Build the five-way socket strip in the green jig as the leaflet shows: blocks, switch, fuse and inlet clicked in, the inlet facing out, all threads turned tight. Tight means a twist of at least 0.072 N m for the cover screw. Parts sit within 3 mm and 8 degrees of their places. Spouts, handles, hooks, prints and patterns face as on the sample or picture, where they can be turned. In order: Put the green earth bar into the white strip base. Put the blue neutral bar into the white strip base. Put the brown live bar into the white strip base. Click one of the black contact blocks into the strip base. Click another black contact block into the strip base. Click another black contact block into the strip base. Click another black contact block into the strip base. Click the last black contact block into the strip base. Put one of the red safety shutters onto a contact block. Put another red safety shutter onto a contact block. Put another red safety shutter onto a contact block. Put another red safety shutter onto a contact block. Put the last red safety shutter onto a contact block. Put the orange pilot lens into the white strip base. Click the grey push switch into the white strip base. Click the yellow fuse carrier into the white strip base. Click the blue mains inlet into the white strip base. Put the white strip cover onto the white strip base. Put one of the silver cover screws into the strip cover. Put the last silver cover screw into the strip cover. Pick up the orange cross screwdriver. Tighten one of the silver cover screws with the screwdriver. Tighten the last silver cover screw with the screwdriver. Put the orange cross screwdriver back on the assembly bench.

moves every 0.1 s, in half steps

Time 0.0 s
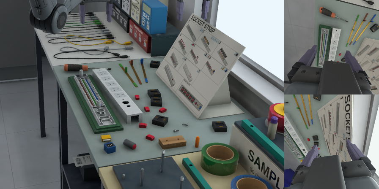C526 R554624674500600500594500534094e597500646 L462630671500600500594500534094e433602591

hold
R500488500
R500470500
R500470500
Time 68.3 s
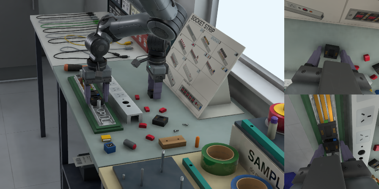C526 R468687614500600500594500534055e523594568 L522692645500600500526500404064e474590694

L500500500500500500460
hold
L500500500500500500460
L500500500500500500490
L500500500500500500490
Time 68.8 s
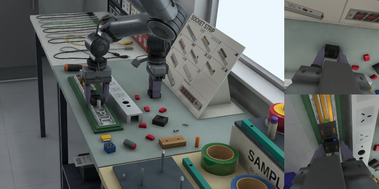C526 R468687614500600500594500534055e523594568 L522692645500600500526500404043e474590694

L500500500500500500490
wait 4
R503472492 L489466502500502500500
R507448478 L469436504500510500500
R519446449e541486474 L436444509500534500500e473472548
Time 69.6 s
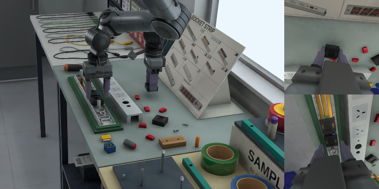C526 R470679610499600501594500534055e526593566 L517684646501600500520500402043e472588698

R527456419e562468474 L403468508500560500500
R530464407e571452480 L389482508499574501500
R528472414e558460472 L390488509500578503500
R524480433e540478467 L395490511501580501500
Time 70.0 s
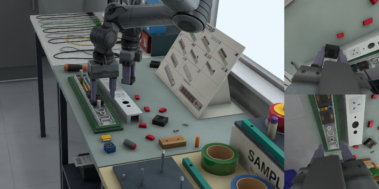C526 R476672592500600501594500534055e539585560 L494680648500600500464500407043e462581709

R515486454 L395492508500580500500
R506492476 L393492509500580500500
R502498493 L395490511500578500500
L395492511499572501500
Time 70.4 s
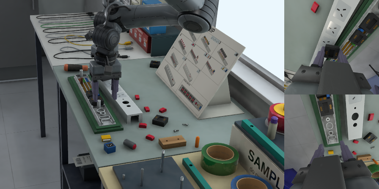C526 R477670587500600500594500534055e543583556 L473678649500600500422500438043e450575716

L399496510499564501500e449462527
L425508506499542499500
L456518504499518499500
L480516502
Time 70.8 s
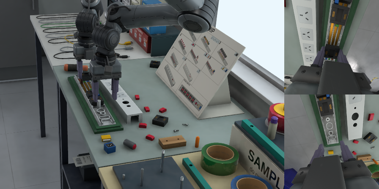C526 R478671587500600500594500534055e543583556 L456680651500600500406500466043e441570719

hold
hold
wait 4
L500502500
L501504499499498501500
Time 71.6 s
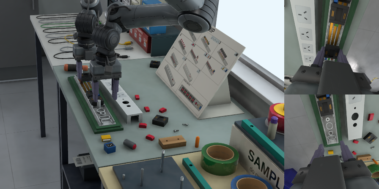C526 R478670587500600500594500534055e543583556 L456680651500600499406500466043e441570719

L501508499
L501510501500500500500
L500510500
L500510500
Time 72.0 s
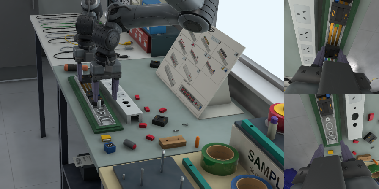C526 R478670587500600500594500534055e543583556 L456682651500600499406499466043e442571719

L500510500
L500510500
L500510500
L500510500
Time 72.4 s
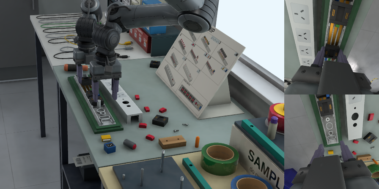C526 R478670587500600500594500534055e543583556 L456685650500600499406499466043e442572718

L500510500
L500510500
L500510500
L500510500
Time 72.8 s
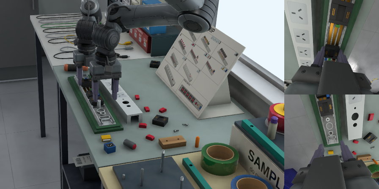C526 R478670587500600500594500534055e543583556 L456687651500600499406499466043e442573717

L500514500
L500520500
L500524500
L500528500
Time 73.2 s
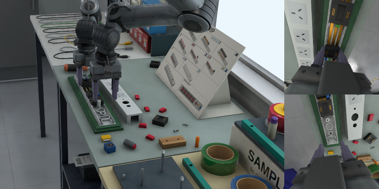C526 R478671588500600500594500534055e543583556 L456687650500600499406500466043e442573717

hold
hold
hold
L500514500
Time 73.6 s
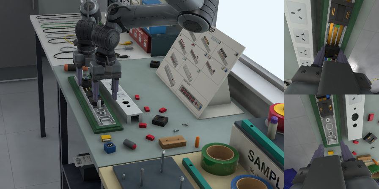C526 R477671587500600500594500534055e543583556 L456687650500600500406500466043e442573717

L500504500499500501512
L500502500
hold
hold
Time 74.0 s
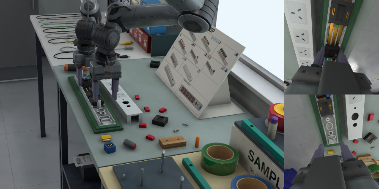C526 R478670587500600500594500534055e543583556 L456687651500600500406500466048e442573717

hold
L500500500
hold
hold
hold
